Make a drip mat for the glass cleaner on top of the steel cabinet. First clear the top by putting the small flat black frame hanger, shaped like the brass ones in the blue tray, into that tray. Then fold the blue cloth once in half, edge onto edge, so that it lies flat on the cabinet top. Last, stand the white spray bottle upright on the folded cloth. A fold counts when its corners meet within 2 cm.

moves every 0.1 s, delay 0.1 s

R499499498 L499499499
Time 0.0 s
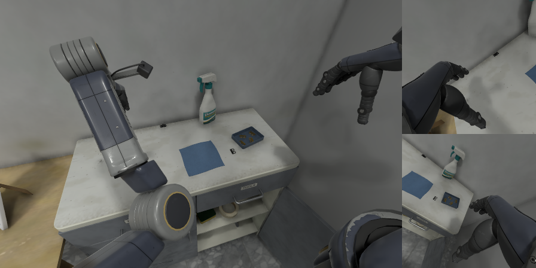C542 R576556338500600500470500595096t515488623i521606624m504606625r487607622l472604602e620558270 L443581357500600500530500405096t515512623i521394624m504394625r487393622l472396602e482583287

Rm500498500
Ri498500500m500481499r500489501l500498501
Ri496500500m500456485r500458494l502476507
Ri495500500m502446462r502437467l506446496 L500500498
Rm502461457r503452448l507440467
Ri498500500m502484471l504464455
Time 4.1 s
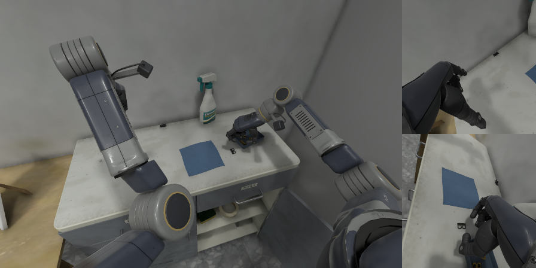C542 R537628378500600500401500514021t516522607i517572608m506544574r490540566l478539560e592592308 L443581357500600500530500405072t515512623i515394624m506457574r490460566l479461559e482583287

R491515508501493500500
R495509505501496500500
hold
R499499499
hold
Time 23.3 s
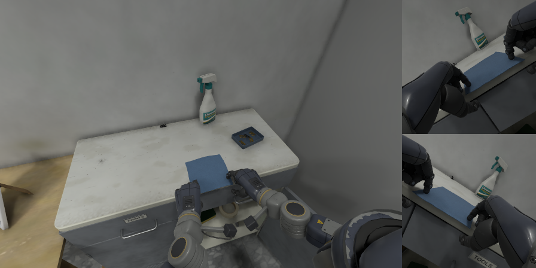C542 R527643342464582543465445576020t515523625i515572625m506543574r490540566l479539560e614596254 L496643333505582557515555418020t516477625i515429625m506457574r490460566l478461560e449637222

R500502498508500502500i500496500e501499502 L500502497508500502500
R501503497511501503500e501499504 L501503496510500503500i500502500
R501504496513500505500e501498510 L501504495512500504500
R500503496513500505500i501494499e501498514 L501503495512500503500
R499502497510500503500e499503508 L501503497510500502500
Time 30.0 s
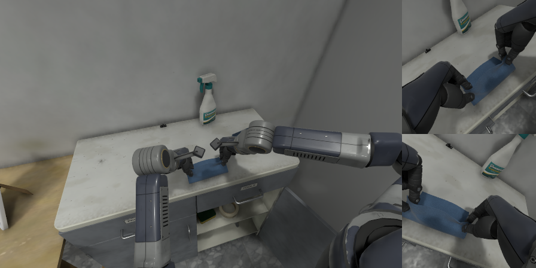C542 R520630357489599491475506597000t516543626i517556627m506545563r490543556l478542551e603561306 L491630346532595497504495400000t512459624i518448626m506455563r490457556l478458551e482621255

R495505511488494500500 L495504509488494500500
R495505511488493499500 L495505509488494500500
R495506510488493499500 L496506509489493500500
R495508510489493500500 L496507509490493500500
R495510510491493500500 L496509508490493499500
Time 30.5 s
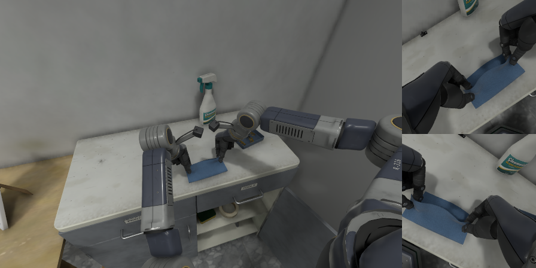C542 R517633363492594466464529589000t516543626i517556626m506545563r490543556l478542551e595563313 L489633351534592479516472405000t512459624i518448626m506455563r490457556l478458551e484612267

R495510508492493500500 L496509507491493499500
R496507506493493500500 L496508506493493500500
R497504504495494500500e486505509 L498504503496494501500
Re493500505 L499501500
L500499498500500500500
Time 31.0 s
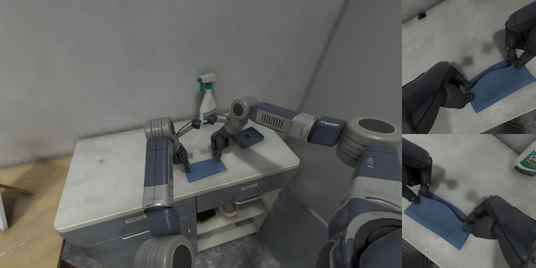C542 R515637367497587451453542578000t516543626i517556626m506545563r490543556l478542551e587569319 L487637354538587470527458413000t512459624i518448626m506455563r490457556l478458551e483606273

hold
hold
hold
R501498499t500515495i501485495 L498499499i501513495
R502497500t499497501i499502501m500499503r500499502l500499501 L497497499t504495498i500506498m500501503r500501502l501501502
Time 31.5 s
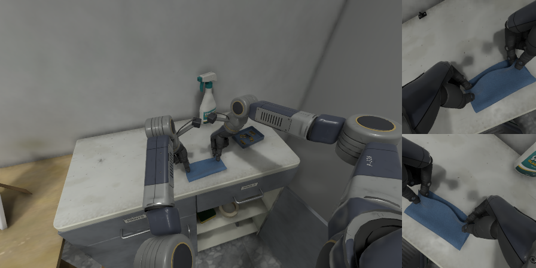C542 R515636367497587451453542578000t516543626i517556626m506545563r490543556l478542551e587567319 L487636354538587470528458413000t512459624i518448626m506455563r490457556l478458551e483606273

R505495501t499465502i498531502m500500505r500498506l501498506 L495496498t503507500i498493500m500502507r500502506l501501503
R509494502t500448498i499545498m500499509r500497507l501498505 L493495496t503514500i497485500m500499508r500501506l501502505
R512492502i499540496m500499509r500499507l500499503 L489494495t503514500i497484499m500500506r500501504
R514490502t500475495i500525494m500500505l500500502 L487492495t501509500i499490500m500500502r500500502
R514484502i500512496m500500502r500500502 L487488494m500500502r500500502l500500502
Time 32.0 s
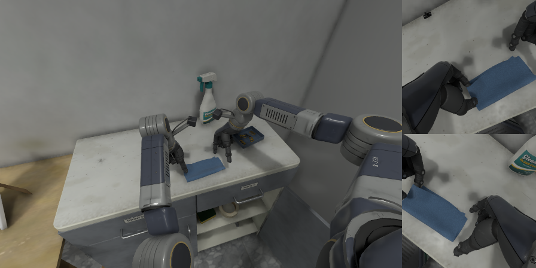C542 R520633369497587452453542578063t515494625i515601625m506544573r490540564l478539556e588566318 L483634353538587470528458413012t515473624i515434625m506456572r490459562l479460556e482606274

R514479502500502500500i500503499m500500501r500500501l500500502 L486484493m500500502r500500502
R509482505503506503500e509491494 L481480491r500500502l500500502
R504488509505511507500i500498501l500500502 L474479489t500499500l500500502e494495506
R501492511506514508500l501500501 L465481487t500499500r500501501e491495507
R500494512506515508500 L458484486m500500501r500501501
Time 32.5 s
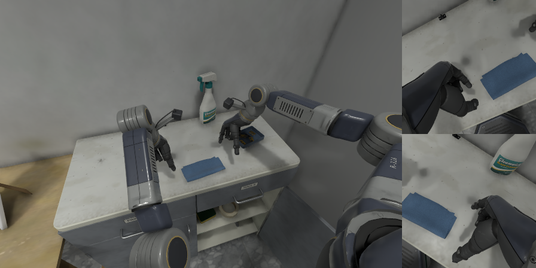C542 R525626373486589457460535585072t515488623i515606623m506544574r490540566l478539559e594563314 L472625349538588470528459413015t515474624i515432626m506456574r490459565l478460559e480606276

R499495512506515509500 L457487486l500501501
R499495513507515509500 L460486487
R500495512507515509500 L467488489
R500494512507515509500 L474490491
R499495512506515509500 L485494494
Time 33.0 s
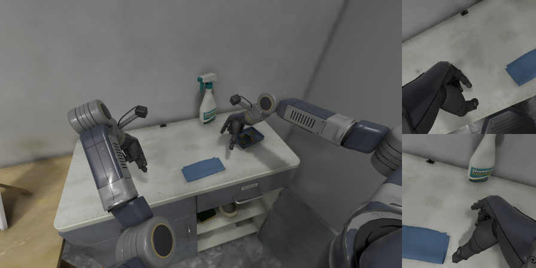C542 R524623381460589476482519597072t515488623i515606624m506544574r490540566l479539559e600566309 L452618342538587470528458413014t515474624i515432626m506456574r490460566l478461560e472605280

R499496511506515509500
R500495512507516508500
R499495512507515508500
R498495511506515509500
R498495511506516509500
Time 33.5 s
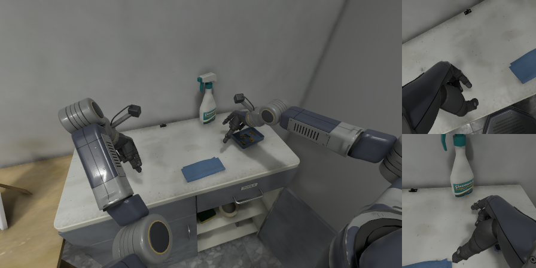C542 R523621390443582500509506599072t515488623i515606624m506544574r490540566l479539559e603568305 L449617342538587470528458413014t515474624i515432626m506456574r490460566l478461560e470605281

R498496511507516509500
R498496512507515509500
R498496512506515509500
R498496512506515508500
R498495512507516508500e487537498
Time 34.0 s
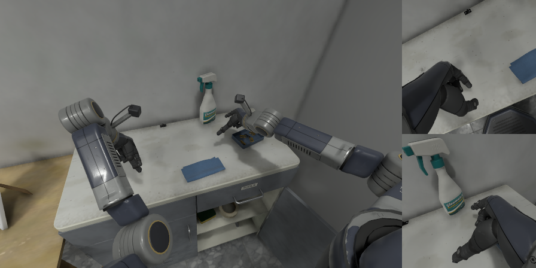C542 R522618398433569527537499593072t515488623i515606624m506544574r490540566l479539559e602579303 L449617342538587470528458413014t515474624i515432626m506456574r490460566l478461560e471605281

R498495512507516509500
R498496512507516509500
R498497512507515508500
R497496512507515508500
R497496512507515509500e474524503
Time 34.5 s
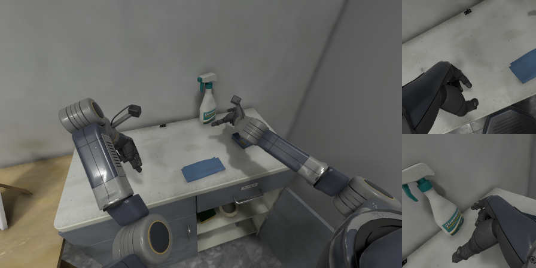C542 R521616406435553554563497578072t515488623i515606624m506544574r490540566l479539559e593599302 L449617342538587470528458413014t515474624i515432626m506456574r490460566l478461560e471605281

R497496511506514508500
R497496509505513507500
R498497507504510505500
R498497505504507504500
hold
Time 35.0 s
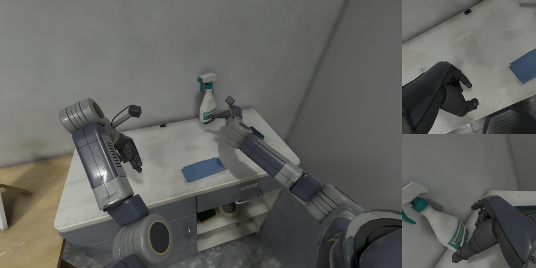C542 R520614412444539573579500561072t515488623i515606624m506544574r490540566l479539559e581609303 L449617342538587470528458413014t515474624i515432626m506456574r490460566l478461560e471605281

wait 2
R499499499
hold
Ri501500500m500500504r500500501
R499499499500501500500i503500500m499501520r500497512l501498505
Ri505500500m498528543r498512541l500500526
Rm498554543r497539553l497524545
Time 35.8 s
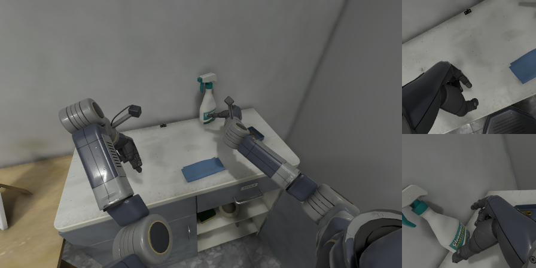C542 R520614413445538574580500559072t515488623i517605624m506543582r490539570l479538561e579610304 L449617342538587470528458413014t515474624i515432626m506456574r490460566l478461560e471605281

Ri503501500m499551525r497564538l492559537
Rm500535506r500546514l491562513
Rm500516500r501523500l496538496
Rr500512498l500514495
R499499500l501504498
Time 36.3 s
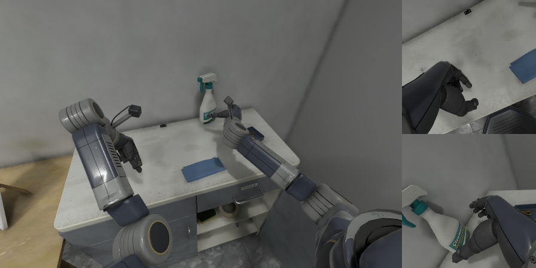C542 R520614413445538575581500559096t515488623i521606624m504604625r488598623l471600604e579610304 L449617342538587470528458413014t515474624i515432626m506456574r490460566l478461560e471605281

R494504510
R488508520r500501499
R484510524e482490519
R484511524e480489520
R484511523e478490518
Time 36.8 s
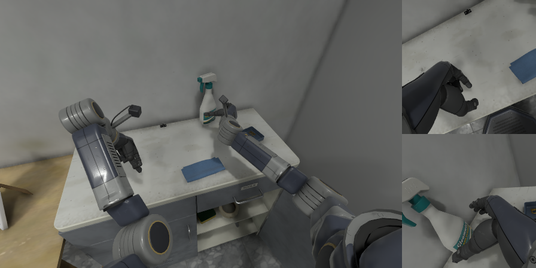C542 R515617421445538574580500559096t515488623i521606624m504606625r487606622l472604602e573608309 L449617342538587470528458413014t515474624i515432626m506456574r490460566l478461560e471605281

R484510521e476490516
R486508517
R489506513
R494503506
hold
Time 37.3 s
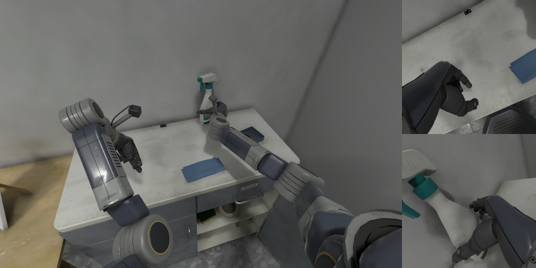C542 R508623432445538574580500559096t515488623i521606624m504606625r487607621l472604602e562603317 L450617341538587470528458413014t515474624i515432626m506456574r490460566l478461560e471605281

hold
hold
R499499499
R499499499t500504501i500490501m500495500r500494500l500497502
hold
Rt500508501i500493501m500495500r500495500l500496502
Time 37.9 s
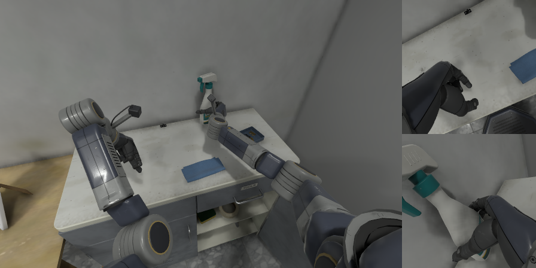C542 R507623433445538575581500559096t515490624i521599625m504604625r488603621l472603603e561603317 L450617341538587470528458413014t515474624i515432626m506456574r490460566l478461560e471605281

Rt500507500i500494500m500495500r500494500l500496502
Rt500506500i500494500m500495500r500494500
Rt500499500i500495500m500495500r500494500l501500500
Rt500499500i500501500m500495500r500494500l501499500
Rm500495500r500494500
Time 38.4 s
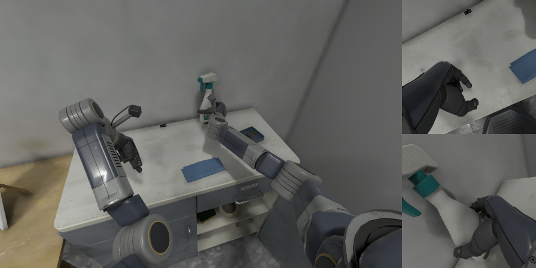C542 R507623433445538575581500559085t515495624i521593625m504596625r488594621l472599605e561603317 L450617341538587470528458413014t515474624i515432626m506456574r490460566l478461560e471605281

Rm500495500r500499500
Rt500503501i500498500m500499500r500499500l500496502
Rt500518502i499491501m500498500r500498500l500492504
Rt501532501i499484501m500494500r500496500
Rt502541498i499480500m500489500r500494501
Rr500493501
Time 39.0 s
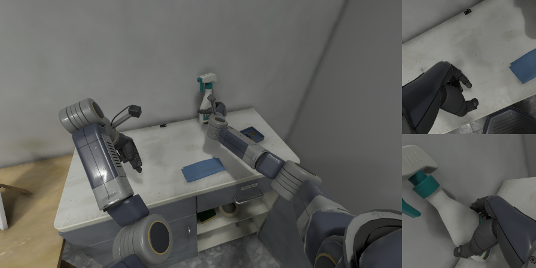C542 R507623433445538575580500559080t515497624i521592625m504593625r487593621l472591609e561603317 L450617341538587470528458413014t515474624i515432626m506456574r490460566l478461560e471605281

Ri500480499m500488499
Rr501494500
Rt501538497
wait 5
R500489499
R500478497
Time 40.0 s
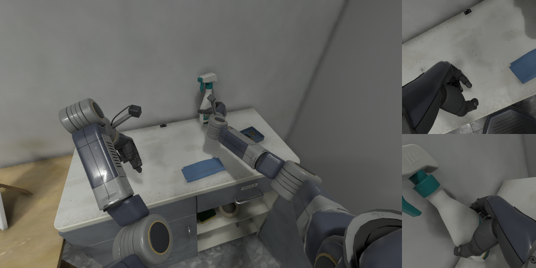C542 R507623433445538575581500559079t516498624i521591625m504593625r488592622l473589609e561603317 L450617341538587470528458413014t515474624i515432626m506456574r490460566l478461560e471605281

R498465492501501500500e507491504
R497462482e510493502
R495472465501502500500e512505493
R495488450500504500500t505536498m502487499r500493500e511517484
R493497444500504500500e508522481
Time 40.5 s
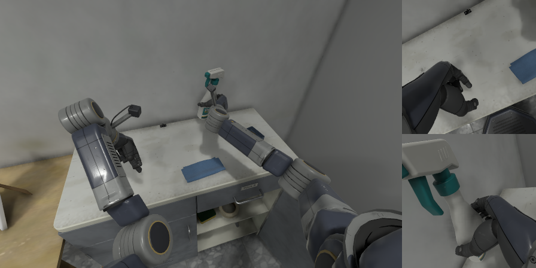C543 R507610425447538576582500557077t513500624i522590625m503594625r487592622l473589609e566602316 L450617341538587470528458413014t515474624i515432626m506456574r490460566l478461560e471605281

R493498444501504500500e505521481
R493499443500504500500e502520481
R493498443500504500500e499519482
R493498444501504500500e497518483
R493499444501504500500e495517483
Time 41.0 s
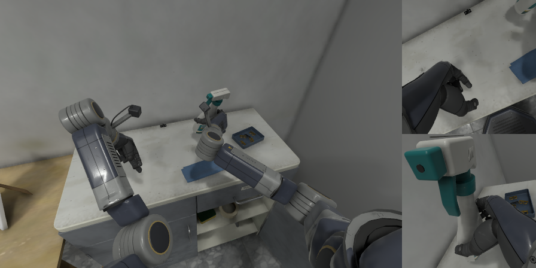C543 R504609394454538580587500550076t515501625i522589625m503594625r486590622l473589609e569614305 L450617341538587470527458413014t515474624i515432626m506456574r490460566l478461560e471605281

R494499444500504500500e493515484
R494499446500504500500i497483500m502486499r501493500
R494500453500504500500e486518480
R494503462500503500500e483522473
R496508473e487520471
